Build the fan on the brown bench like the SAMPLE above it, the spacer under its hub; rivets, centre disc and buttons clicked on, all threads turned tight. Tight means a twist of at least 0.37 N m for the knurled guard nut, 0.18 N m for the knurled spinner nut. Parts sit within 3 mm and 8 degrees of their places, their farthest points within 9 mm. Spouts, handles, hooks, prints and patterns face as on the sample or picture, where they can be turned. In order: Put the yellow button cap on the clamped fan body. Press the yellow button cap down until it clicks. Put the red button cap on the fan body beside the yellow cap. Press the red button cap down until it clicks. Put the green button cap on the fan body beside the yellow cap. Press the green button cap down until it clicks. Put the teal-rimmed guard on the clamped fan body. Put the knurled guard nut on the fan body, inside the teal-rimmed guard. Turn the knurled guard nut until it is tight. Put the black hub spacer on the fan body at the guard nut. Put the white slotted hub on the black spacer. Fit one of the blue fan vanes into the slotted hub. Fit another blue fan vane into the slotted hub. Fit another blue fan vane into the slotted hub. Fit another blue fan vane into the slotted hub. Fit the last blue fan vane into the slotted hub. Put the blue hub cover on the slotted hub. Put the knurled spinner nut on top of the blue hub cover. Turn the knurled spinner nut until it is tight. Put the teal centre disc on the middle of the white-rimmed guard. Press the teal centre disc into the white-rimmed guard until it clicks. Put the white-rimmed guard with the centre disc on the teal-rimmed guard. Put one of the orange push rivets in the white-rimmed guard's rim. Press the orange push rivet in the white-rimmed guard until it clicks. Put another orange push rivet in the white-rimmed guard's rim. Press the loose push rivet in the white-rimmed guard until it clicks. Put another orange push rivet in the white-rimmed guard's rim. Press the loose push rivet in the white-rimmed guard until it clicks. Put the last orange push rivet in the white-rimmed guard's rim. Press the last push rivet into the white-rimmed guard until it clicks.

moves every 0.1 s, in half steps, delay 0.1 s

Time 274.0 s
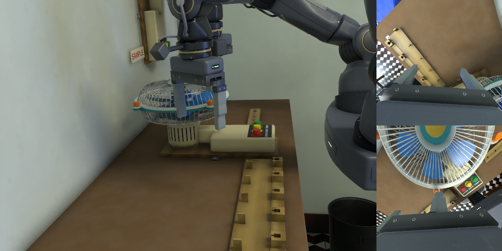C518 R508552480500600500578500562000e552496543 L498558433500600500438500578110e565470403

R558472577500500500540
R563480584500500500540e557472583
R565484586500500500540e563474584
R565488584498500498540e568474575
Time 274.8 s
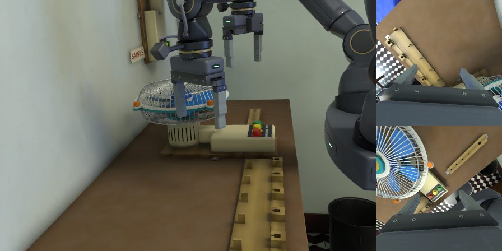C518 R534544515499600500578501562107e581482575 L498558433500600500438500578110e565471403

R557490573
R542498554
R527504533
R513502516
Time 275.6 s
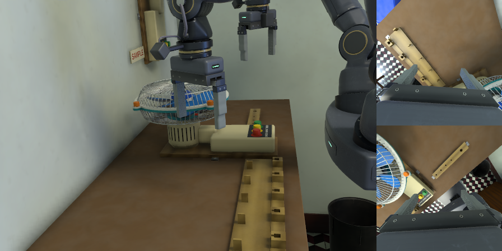C518 R545543530500600500578500562110e604476582 L498558434500600500438500578110e564471404

hold
hold
hold
hold
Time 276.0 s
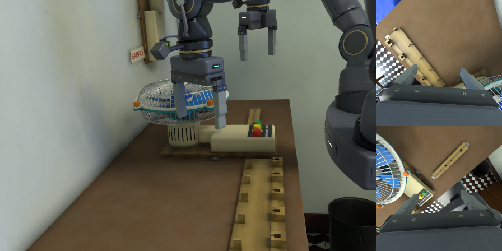C518 R545543530500600500578500562110e603476582 L498558434500600500438500578110e565470403

done
